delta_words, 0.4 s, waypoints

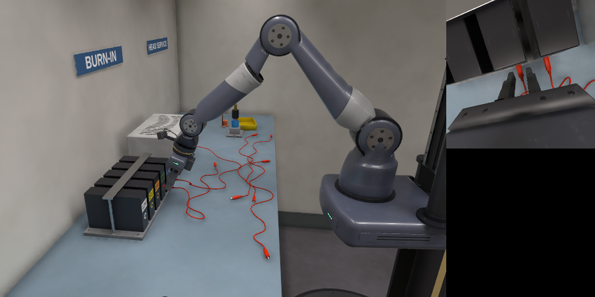R -165 493 940, -36 93 5, 13 0 99, 25. Camera 557, 0 37 93, 100 -1 0

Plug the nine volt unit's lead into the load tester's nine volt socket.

R right 42 up 34 away 21 cw 12
